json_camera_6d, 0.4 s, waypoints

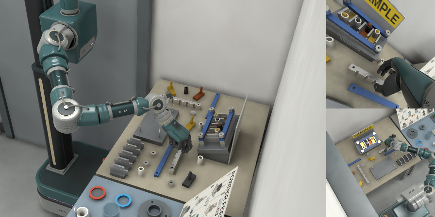R 62 154 1597, -5 78 62, 92 28 -28, 30, tips 15 24 125, 24 69 125, 6 69 125, -10 40 66, -21 39 59. Base. Camera 1170, 5 -78 -63
{"arm": {"position": [0.062, 0.154, 1.597], "rotation": [0.392, -0.559, 0.731, 0.919, 0.278, -0.281], "gripper": 0.030, "thumb": [0.015, 0.024, 0.125], "index": [0.024, 0.069, 0.125], "middle": [0.006, 0.069, 0.125], "ring": [-0.010, 0.040, 0.066], "little": [-0.021, 0.039, 0.059]}, "base": [0.000, 0.000, 0.000]}

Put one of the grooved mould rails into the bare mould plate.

{"arm": {"position": [0.061, 0.178, 1.617], "rotation": [0.392, -0.559, 0.731, 0.919, 0.278, -0.281], "gripper": 0.030, "thumb": [0.015, 0.024, 0.125], "index": [0.024, 0.069, 0.126], "middle": [0.006, 0.070, 0.125], "ring": [-0.010, 0.040, 0.066], "little": [-0.021, 0.039, 0.060]}, "base": [0.000, 0.000, 0.000]}
